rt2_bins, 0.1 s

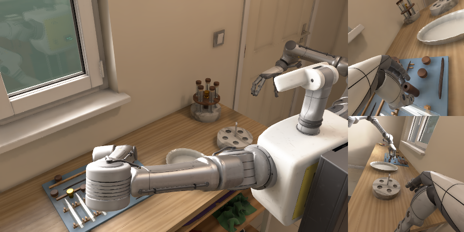R 560 -366 1025, -24 28 -93, 35 92 18, 104, tips 9 -10 133, 25 112 135, 6 113 135, -11 113 131. L 480 444 905, 0 0 -100, -77 64 0, 35, tips 14 -25 134, 25 -77 135, 7 -77 136, -11 -43 71. Base. Camera -424 741 1799, 73 -42 -54, -51 -86 -1

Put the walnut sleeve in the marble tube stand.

0 128 128 128 128 128 128 0 128 128 128 128 128 128 128 128 128 128 128 128 128 128 128 128 128 128 188 128 128 128 128 128 128 128 128 128 128 128 128 128 128 128
